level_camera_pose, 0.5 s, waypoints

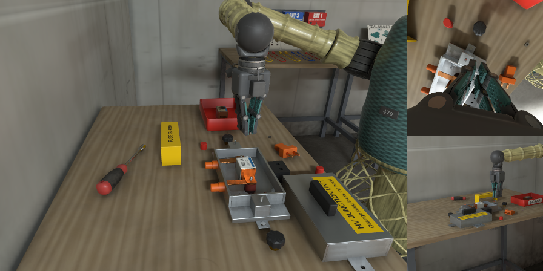R 120 311 700, 1 100 0, 95 -1 30, 9. Base. Camera 409, 1 44 90, 100 -2 0
R530578425501600500595499530009 B500500500

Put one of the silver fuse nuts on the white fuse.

R523583411501600500591499542000
